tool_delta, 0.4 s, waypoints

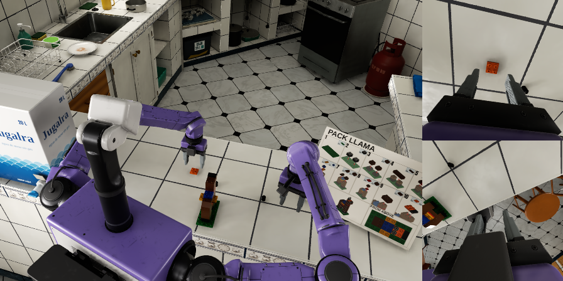R 267 873 728, 0 100 0, 86 0 -51, 45. L -54 1025 1069, 0 100 0, 96 0 -27, 58. Base. Camera 1084, 1 65 76, 100 -2 0

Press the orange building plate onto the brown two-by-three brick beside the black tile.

R500501500 L501499502500501500500 B500500500
